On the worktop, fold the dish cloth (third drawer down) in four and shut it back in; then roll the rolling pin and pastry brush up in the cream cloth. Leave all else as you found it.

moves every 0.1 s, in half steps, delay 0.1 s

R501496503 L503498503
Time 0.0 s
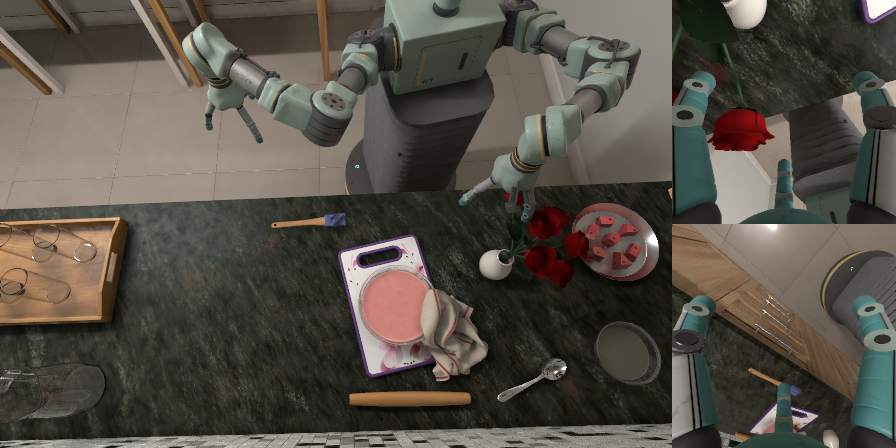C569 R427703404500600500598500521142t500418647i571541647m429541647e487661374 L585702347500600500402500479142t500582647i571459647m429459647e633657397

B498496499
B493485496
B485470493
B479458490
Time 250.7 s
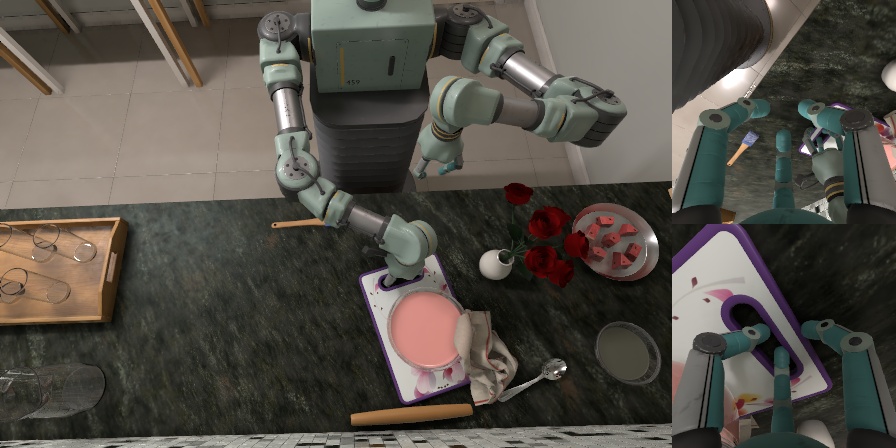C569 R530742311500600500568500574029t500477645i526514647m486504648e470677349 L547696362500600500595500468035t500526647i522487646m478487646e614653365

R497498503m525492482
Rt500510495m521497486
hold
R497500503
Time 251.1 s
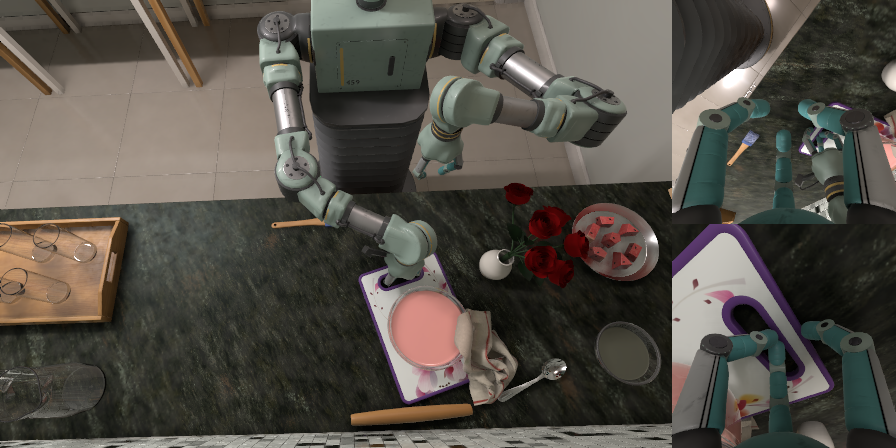C569 R530742311500600499567501574020t500484643i525514647m493495642e470677349 L547696362500600500595500468035t500526647i522487646m478487646e614653365

hold
hold
hold
hold
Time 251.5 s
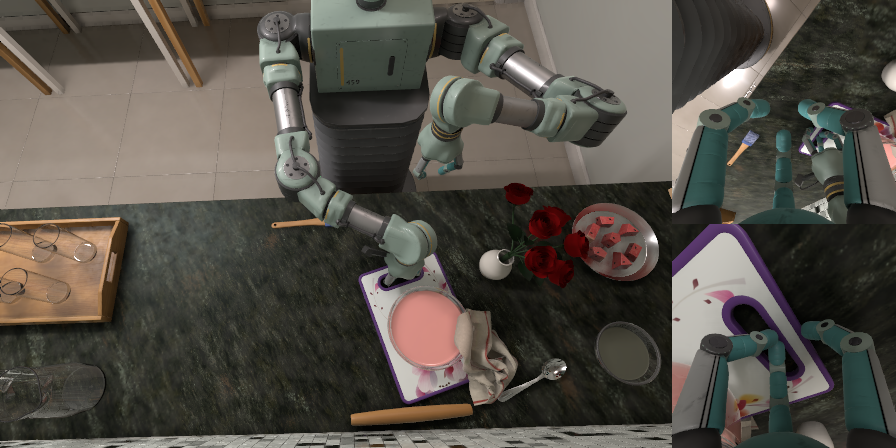C569 R530742311500600499567501574020t500484642i525514647m493495642e470677349 L547696362500600500595500468035t500526647i522487646m478487646e614653365

R497502503
hold
R492502503
R488502504502498501500
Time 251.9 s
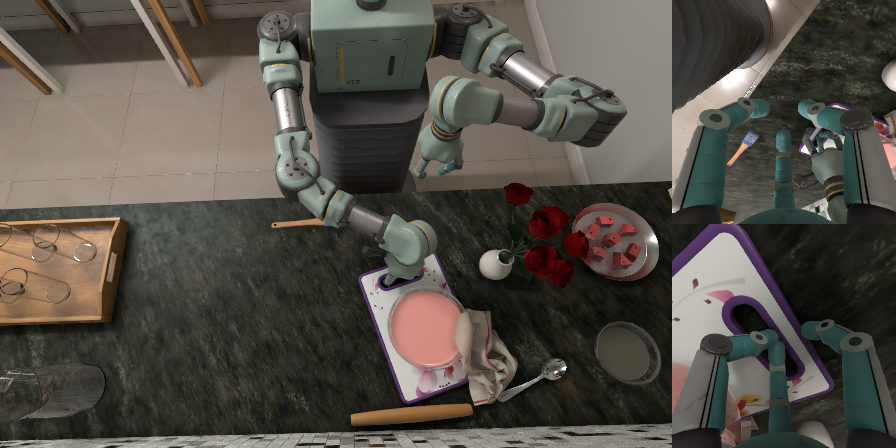C569 R530742311500600499567501574020t500484642i525514647m493495642e470677349 L547696362500600500595500468035t500526647i522487646m478487646e614653365

R481504505502496501500
R472504506502494501500
R461504506503492499500
R450506506503490499500
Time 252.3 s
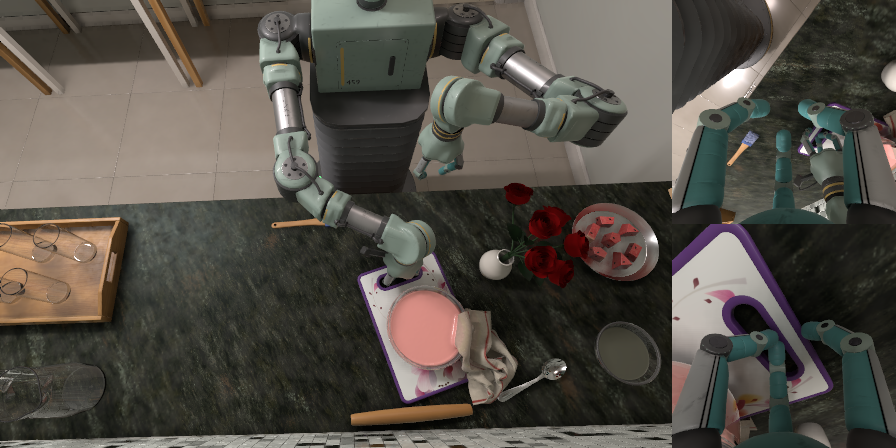C569 R529742311500600499565501576020t500485642i525515647m493495642e469677349 L547696362500600500595500468035t500526647i522487646m478487646e614653365

R441506509503486499500 L494498500
R434506510502482501500 L494498498
R427506510502480501500 L496498494
R423506510502480501500 L497498490
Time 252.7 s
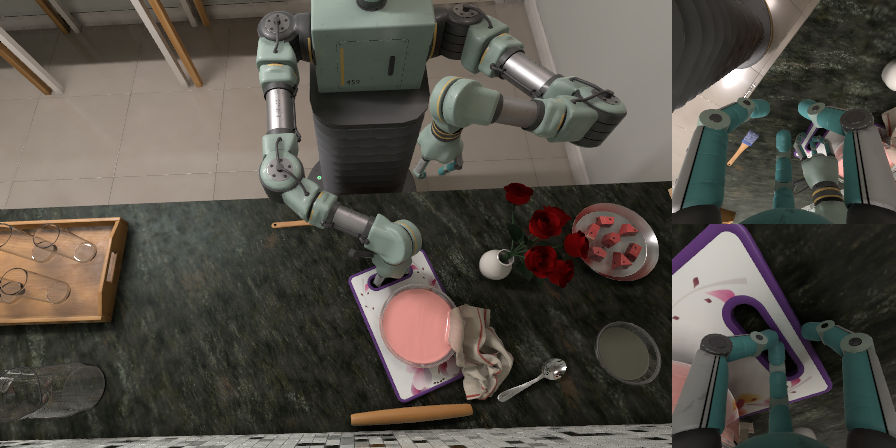C569 R522742312500600500560500580020t500485642i525515647m493494642e461677348 L546696362500600500595500468035t500526647i522487646m478487646e614653365

R419506509502478501500 L498500488
R416506510502478501500 L497500486
R416506510502478501500 L496500483
R416506510502478501500i474482485 L495500481
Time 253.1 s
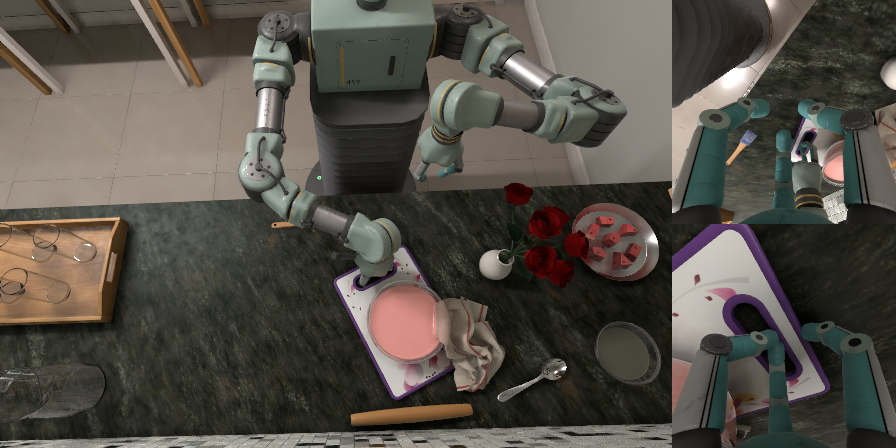C569 R511742312500600500550500587019t500485642i524516647m493494642e450676348 L547697360500600500595500468035t500526647i522487646m478487646e614653365

R417506508502478501500 L494500476
R417506508502478501500 L496502473
R415506507502478501500 L494502465
R415506507502478501500i475481485m522499487 L494504461
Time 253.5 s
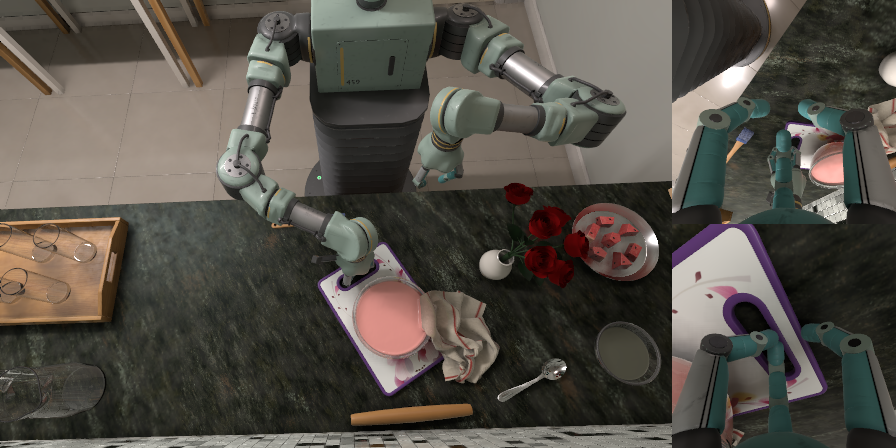C569 R499742313500600499539500592020t500484642i523516647m493494642e439675350 L546697356500600500595500468035t500526647i522487646m478487646e613653365

R415506507502476501500 L492504454
R418506506502476501500 L492506450
R418506506502478501500i476480485m522500487 L492506443
R418506506502478501500 L493508437
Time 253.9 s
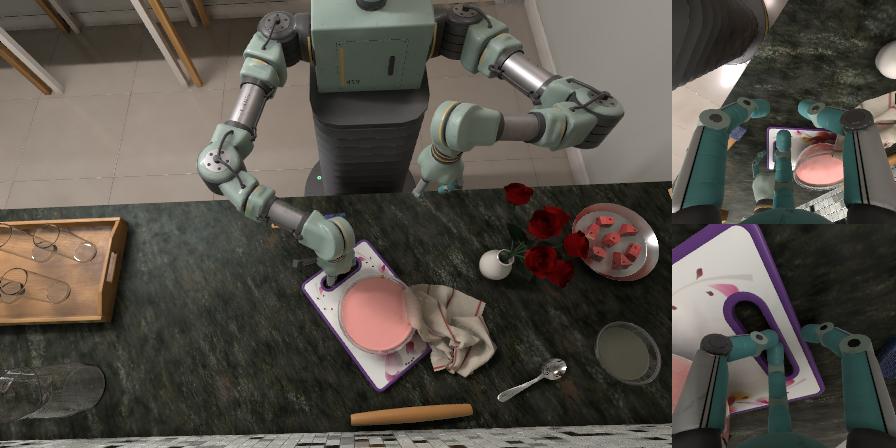C569 R488742314501600499527500596019t500484642i522516646m492493642e428674353 L546698349500600500595500468035t500526647i522487646m478487646e612653364

R416506505502478501500i478479485 L492508432
R417506504502478501500 L491510430
R417506504502478501500 L489514429
R417506504502478501500i475482485m522499487 L488516428t500498500i499501500m501501500
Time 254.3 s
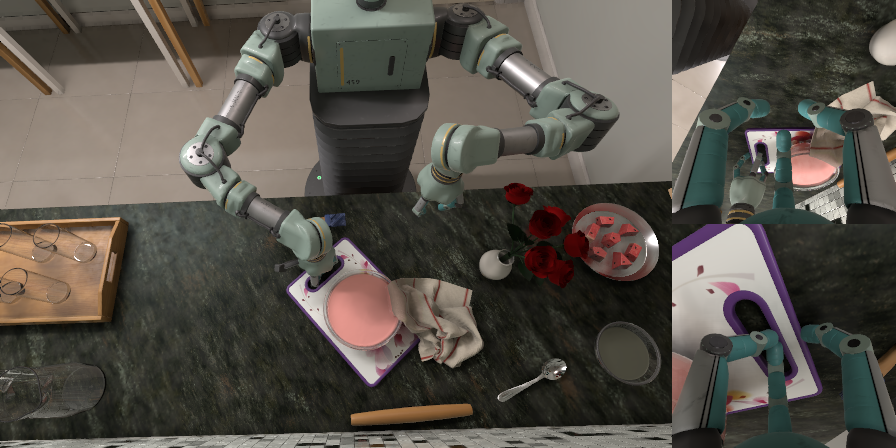C569 R476742314501600499515500599020t500484642i522516646m492493641e419673356 L545700339500600501595500468035t500526647i522487646m478487646e609653362

R417506504502478501500 L486520428t500499500i499500500
R417506504502480501500 L485522429
R417506504502480501500 L484526431
R417506504502480501500 L482528432
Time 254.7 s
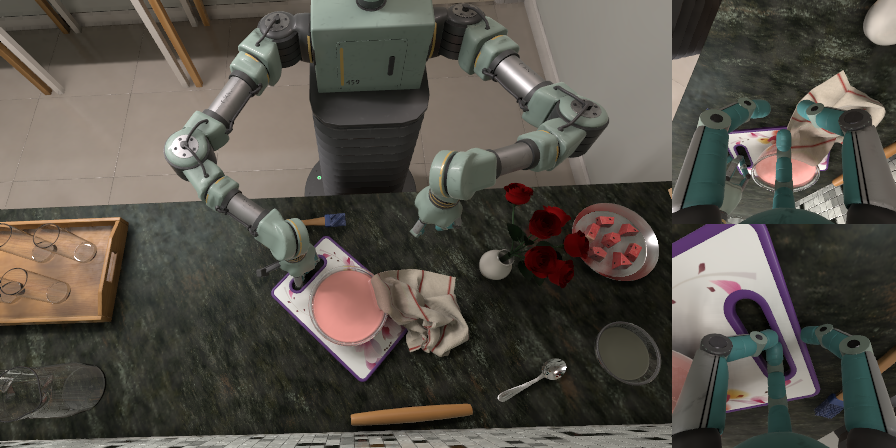C569 R465742313501600499503500600020t500484642i521517646m492492641e412672360 L543703327500600501595500468033t500525647i521487646m479488646e604654360

R419506502501480503500 L483530435
R424506502501482503500 L481530439
R432506503501484503500 L483526446m499500500
R440506504504488501500 L486524454
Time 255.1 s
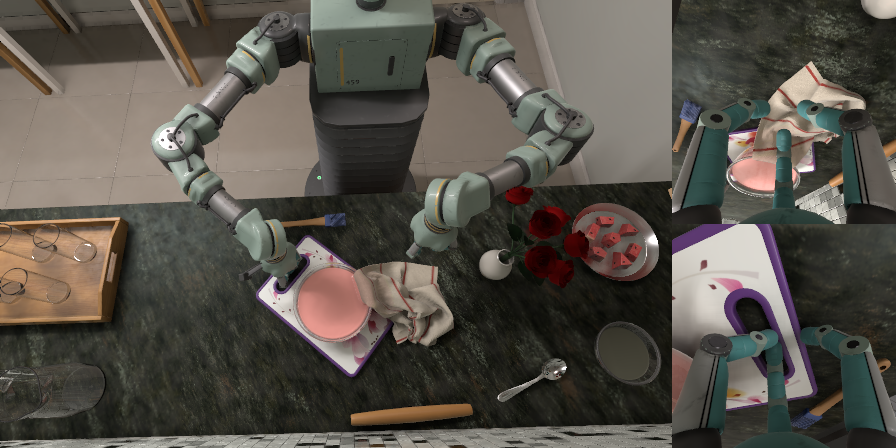C569 R454742313501600499492501600020t500484642i520517646m492492641e405671364 L541707317500600501595500467033t500525647i521487646m479488646e598656357

R449506503504490501500 L487518463
R457506505502492501500 L490514470
R468506505501494503500 L493510480
R477506504 L494506487
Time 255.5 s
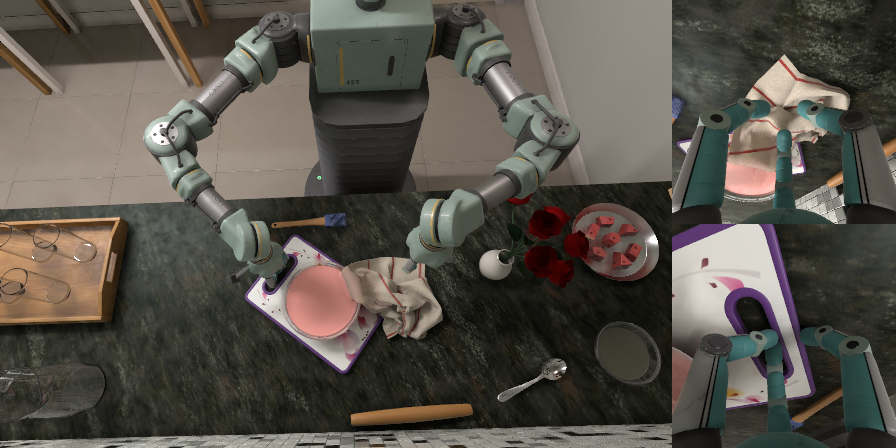C569 R446742313501600500486500599020t500484642i519517646m492492641e401670367 L539711310500600501595500468034t500525647i521487646m478488646e593658355

R483506504
hold
R490506503502500501500
hold
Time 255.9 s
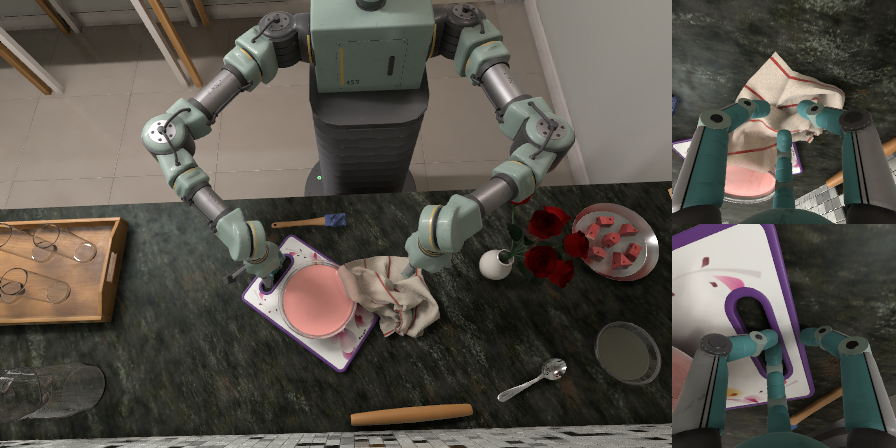C569 R444742313501600500484500599020t500484642i519517646m492491641e400670368 L538712308500600500595500468034t500525647i521487646m478488646e591659354

hold
hold
hold
hold
